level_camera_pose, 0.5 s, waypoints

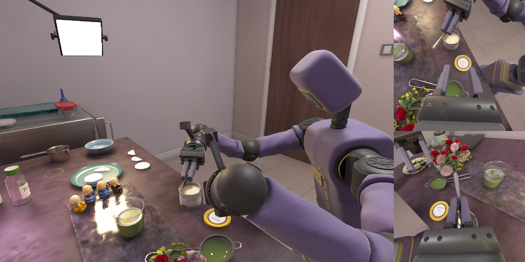R -30 293 496, -19 35 -92, -98 4 21, 7. L 32 260 376, -13 58 80, 98 -3 17, 36. Camera 395, -1 32 95, 100 2 0
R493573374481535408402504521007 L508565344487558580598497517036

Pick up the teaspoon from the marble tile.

R503573369508523403400501493000 L507564343489545588599500512036
